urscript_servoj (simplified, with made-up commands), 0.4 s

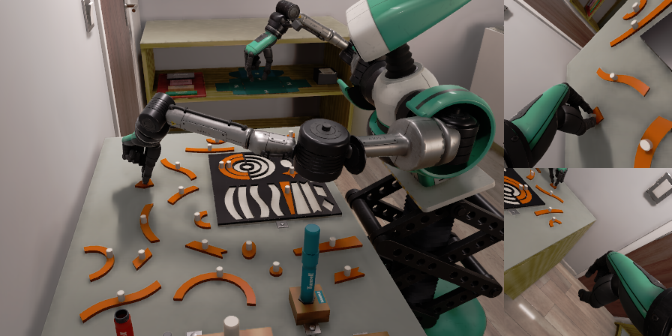R joints 130 108 -77 128 -79 82 -173, 418 -378 115, 0 0 -100, 96 26 0, 15, tips 15 25 124, 15 68 125, 6 44 74, -9 40 65, -21 39 59. L joints 113 16 -81 44 106 -66 -55, 753 59 25, 20 5 -98, -26 97 0, 0, tips 15 -34 125, 16 -56 126, 6 -44 69, -9 -40 61, -21 -39 55. Torso joints 89. Base. Camera 628 999 550, -12 -87 -48, -99 14 0
right: servoj([2.2769, 1.8798, -1.3440, 2.2340, -1.3796, 1.4285, -3.0129])
right: rq_move(214)
right: set_thumb([0.015, 0.025, 0.124])
right: set_index([0.015, 0.068, 0.125])
right: set_middle([0.006, 0.044, 0.074])
right: set_ring([-0.009, 0.040, 0.065])
right: set_little([-0.021, 0.039, 0.059])
left: servoj([1.9661, 0.2857, -1.4103, 0.7647, 1.8457, -1.1453, -0.9605])
left: rq_move(254)
left: set_thumb([0.015, -0.034, 0.125])
left: set_index([0.016, -0.056, 0.126])
left: set_middle([0.006, -0.044, 0.069])
left: set_ring([-0.009, -0.040, 0.061])
left: set_little([-0.021, -0.039, 0.055])
set_torso([0.089])
set_base([0.000, 0.000, 0.0000])

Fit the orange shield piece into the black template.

right: rq_move(213)
right: set_thumb([0.015, 0.026, 0.124])
right: set_ring([-0.010, 0.039, 0.065])
left: servoj([1.9811, 0.2777, -1.4039, 0.7508, 1.8460, -1.1625, -0.9595])
left: rq_move(255)
left: set_thumb([0.016, -0.042, 0.122])
left: set_index([0.017, -0.046, 0.124])
left: set_middle([0.006, -0.044, 0.065])
left: set_ring([-0.010, -0.041, 0.059])
left: set_little([-0.021, -0.039, 0.053])
set_base([0.000, 0.000, -0.0003])
